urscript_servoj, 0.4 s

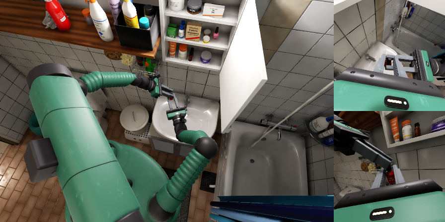R joints 6 61 30 113 -42 -68 -14, 571 147 1299, 61 79 5, 79 -61 1, 25. L joints 55 31 53 114 34 23 93, 572 151 1328, 50 -50 -71, -71 -70 0, 25. Torso joints 933. Base. Camera 113 -209 2321, 32 28 -91, 62 -79 -2
servoj([0.0974, 1.0641, 0.5296, 1.9753, -0.7304, -1.1913, -0.2374]) # right
rq_move(196) # right
servoj([0.9685, 0.5415, 0.9253, 1.9946, 0.5925, 0.3993, 1.6221]) # left
rq_move(197) # left
set_torso([0.933])
set_base([0.000, 0.000, 0.0000])

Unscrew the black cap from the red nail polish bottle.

servoj([0.0971, 1.0642, 0.5299, 1.9757, -0.7297, -1.1919, -0.2383]) # right
rq_move(255) # right
servoj([0.9706, 0.5432, 0.9280, 1.9947, 0.5934, 0.4006, 1.6211]) # left
set_base([0.000, 0.000, 0.0004])
